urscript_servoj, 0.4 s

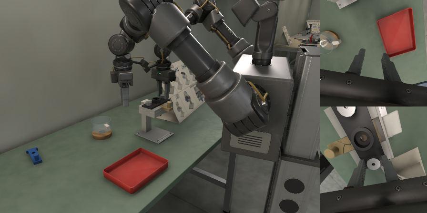R joints 136 9 -119 112 -53 34 -53, 445 -77 190, -1 0 -100, 92 -40 -1, 35. L joints 141 17 -128 105 -59 42 -147, 497 173 240, 0 0 -100, -65 76 0, 37. Torso joints 613. Camera 40 915 570, 36 -85 -38, -92 -39 0
servoj([2.3692, 0.1596, -2.0727, 1.9632, -0.9330, 0.6020, -0.9280]) # right
rq_move(173) # right
servoj([2.4679, 0.2983, -2.2384, 1.8240, -1.0273, 0.7342, -2.5707]) # left
rq_move(169) # left
set_torso([0.613])

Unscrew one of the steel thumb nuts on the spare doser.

servoj([2.3176, 0.1809, -1.9933, 1.9605, -1.0308, 0.5763, -0.0078]) # right
servoj([2.4664, 0.2983, -2.2383, 1.8253, -1.0265, 0.7320, -2.5692]) # left
set_torso([0.614])
